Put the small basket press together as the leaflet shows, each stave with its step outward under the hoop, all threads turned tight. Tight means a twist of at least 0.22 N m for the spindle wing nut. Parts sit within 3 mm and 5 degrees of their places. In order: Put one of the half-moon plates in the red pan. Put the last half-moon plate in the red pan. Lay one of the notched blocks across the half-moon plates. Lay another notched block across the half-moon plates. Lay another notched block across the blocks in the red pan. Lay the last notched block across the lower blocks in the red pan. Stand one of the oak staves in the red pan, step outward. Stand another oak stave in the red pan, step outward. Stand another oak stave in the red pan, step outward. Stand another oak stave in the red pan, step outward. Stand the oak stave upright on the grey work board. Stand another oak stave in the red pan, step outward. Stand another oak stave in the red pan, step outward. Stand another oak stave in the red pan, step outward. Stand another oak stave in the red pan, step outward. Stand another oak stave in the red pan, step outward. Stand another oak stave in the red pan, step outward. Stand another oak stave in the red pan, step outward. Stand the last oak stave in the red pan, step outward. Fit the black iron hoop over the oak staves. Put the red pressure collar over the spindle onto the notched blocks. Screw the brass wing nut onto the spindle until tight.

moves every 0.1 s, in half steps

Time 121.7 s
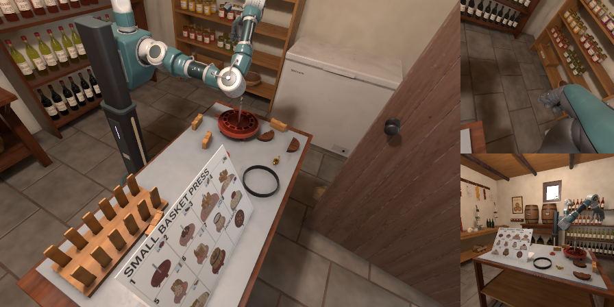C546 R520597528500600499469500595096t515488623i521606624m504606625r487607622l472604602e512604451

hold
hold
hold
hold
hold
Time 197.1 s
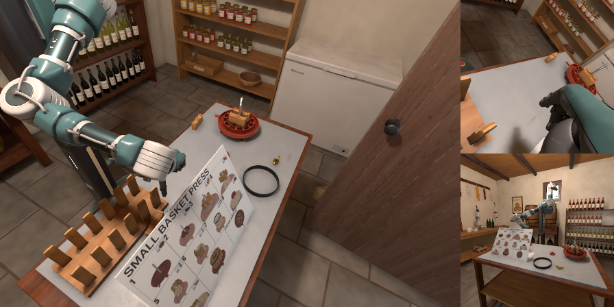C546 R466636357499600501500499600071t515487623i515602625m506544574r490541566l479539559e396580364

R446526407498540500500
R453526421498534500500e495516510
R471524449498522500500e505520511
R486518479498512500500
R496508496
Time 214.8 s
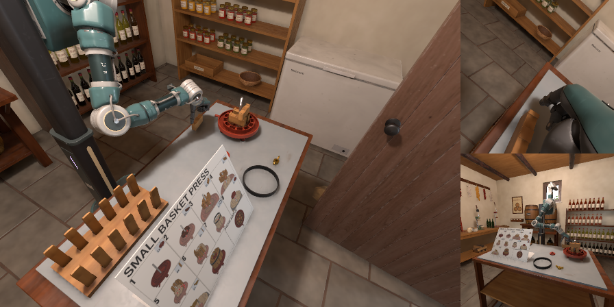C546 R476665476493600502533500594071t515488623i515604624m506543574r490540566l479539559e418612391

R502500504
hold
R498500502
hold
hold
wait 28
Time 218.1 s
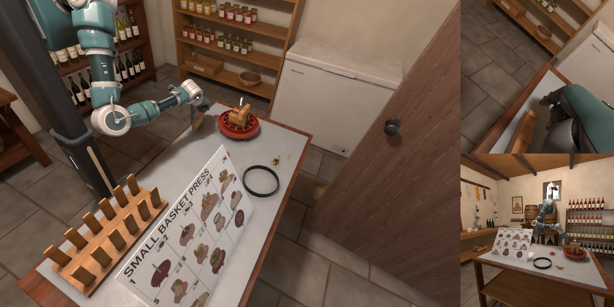C546 R476665476493600502533500594071t515488623i515604624m506543574r490540566l479539559e418612392

R498512500t500509502i499497501
R496524500t500510502i499491501
R496532500t500509501i500489501
R496530500t500505500i500496500
R496524500t500499500
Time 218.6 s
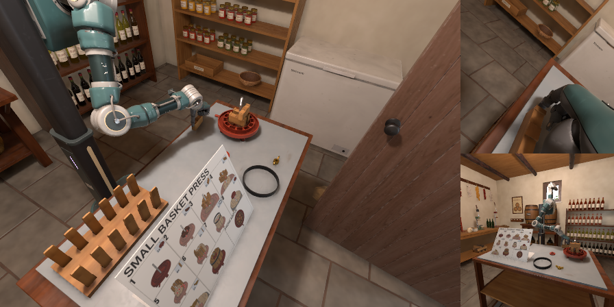C546 R475671476493600502533500594058t515497624i515595625m506543574r490540566l479539559e418613393

R498516500t500511502i500490502m500500499r500500499l500500499
Rt501522502i501477502m500500497r500500497l500500497
R498500502t501531500i502469500
R498490500t501532499i502469499m500500497r500500497
R500480500500504500500m500500497r500500497l501501498
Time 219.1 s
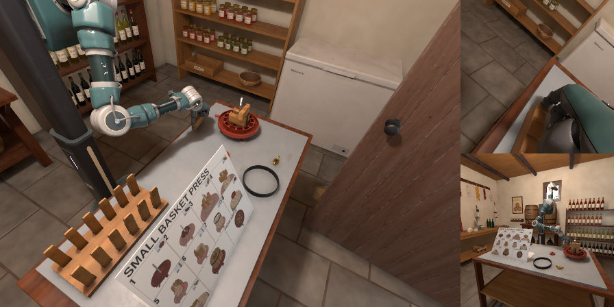C546 R475672476493600502533500594054t515499625i515594626m506543570r490540563l479539556e418613393

R506466501500516502500i502469499m500500497l501501498
R510458503502530502500m500500497r500500497l501501498
R516460503502548502500m500500497r500500497l500500498
R522468502502562502500e459520532
R526472502502568502500t501530500i501470499m500500497r500501497l500500498e476514524
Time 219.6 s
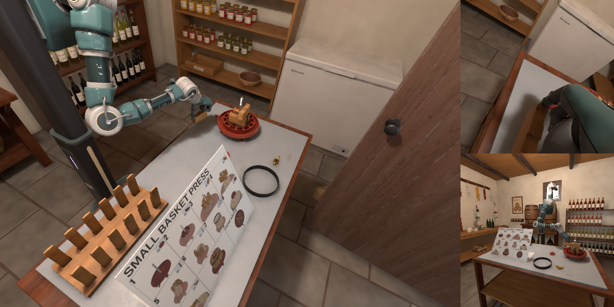C546 R480663476493600506567500574055t515499625i515594626m506544566r490540559l479540553e410616397

R528474503502568502500e490512521
R528474503502570502500e496514526
R528474505502570500500m500501498r499501499l500501499e501514530
R526474504502570500500e511514533
R526476504504568500500e521516534
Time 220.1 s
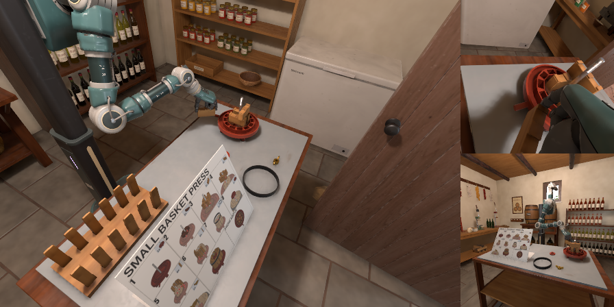C546 R488656477497599512598501519055t515499625i515593626m506544563r490542557l479541551e409620405

R526476502504568500500t502531499m500501500r500501499l500501499e533514535
R526476502502570500500e547512536
R526478504502570498500e552510541
R526478504502570498500e554512551
R526478504502570498500e546512565
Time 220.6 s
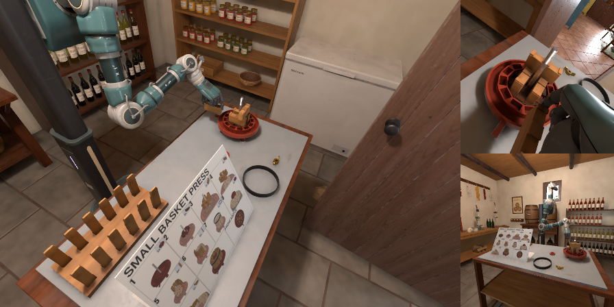C546 R495651478506599514593500463055t516499625i515594626m506545563r490543556l478542551e419623415

R526478502502570498500t501530500e534514584
R524478504502568500500e523512595
R524478504502568500500t500529500i502471500e525506599
R524480504502568498500e529498597
R524482504502570496500
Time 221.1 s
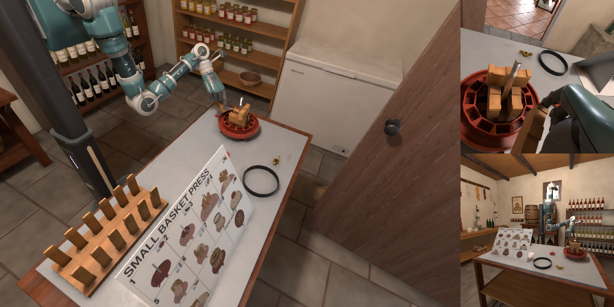C546 R503645479516598509547500412056t515499625i515594626m506545563r490543556l478542551e427625439

R526484504502570496500t501531500i502470499e520484610
R526486502500570498500e508476629
R524488504500568498500e510464635
R524490504498568498500e518452626
R526492502498566496500e534440610
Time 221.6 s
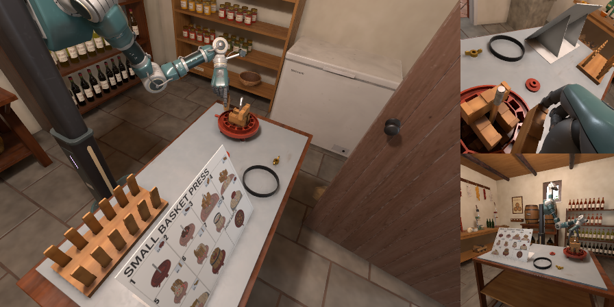C546 R510642479520598498490500400056t515499625i515593626m506545563r490543556l478542551e430618472

R528496501498562496500e544436588
R531502495500548498500e549444561
R533508489500532498500t502532499e550460529
R527508488500516498500
R517506490
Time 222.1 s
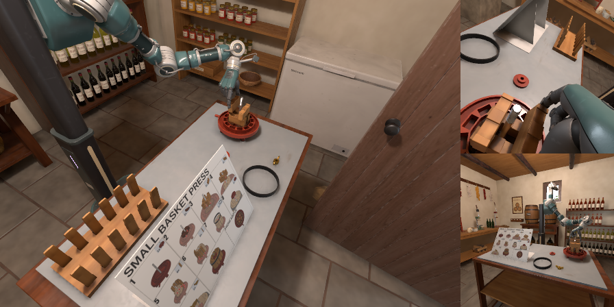C546 R519643478520597490454500411055t515499625i515594626m506545563r490543556l478542551e441606485

R507504493
Rt503531500i501470499
hold
hold
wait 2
R496496498
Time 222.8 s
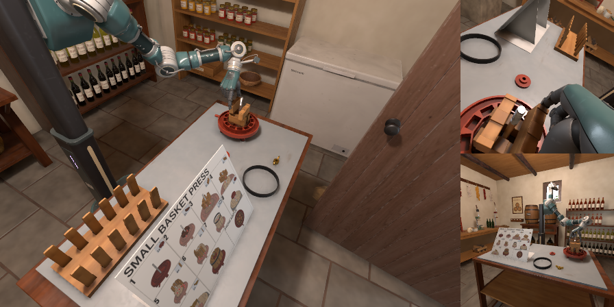C546 R520644477520597490454500411055t516499625i515594626m506545563r490543556l478542551e442606485

Rt500531499
R496498498
hold
hold
R500500498498500500500
R502504498498498500500
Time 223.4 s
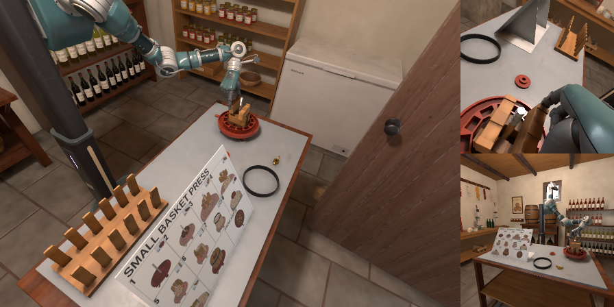C546 R520644477520597489454500411055t516499625i515594626m506545563r490543556l478542551e442606484

R504510498496498500500
R504514498496498498500
R502512498
R496508500
R494504499
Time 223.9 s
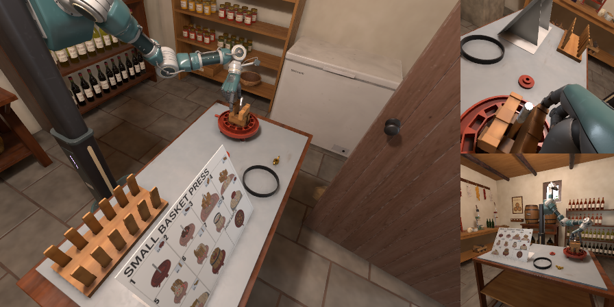C546 R521647477521597488455498411055t516499625i515594626m506545563r490543556l478542551e443606484

R494502499t500530499i502471499
R496500500502500502500
R498500500503500506500
R502500496507500513500
R505500494510500517500t500528500i502472500
